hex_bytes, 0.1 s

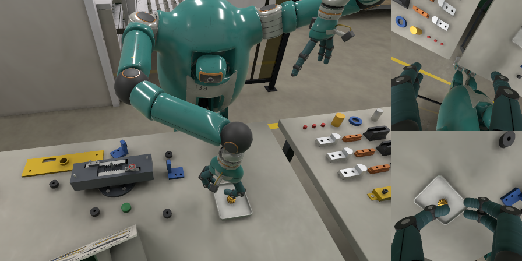R 82 629 390, -7 100 5, -88 -8 47, 22, tips 0 -20 129, 12 19 131, -12 19 131. L 369 396 702, 0 100 -1, -81 -1 -59, 126, tips 0 75 145, 12 -74 147, -12 -74 147. Base. Camera 1548, 1 70 71, 100 -2 0

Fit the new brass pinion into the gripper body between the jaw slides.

79E7618367FB80283BD14800800800800800800800800800800800800800800800000800800800800800800800800800800800800
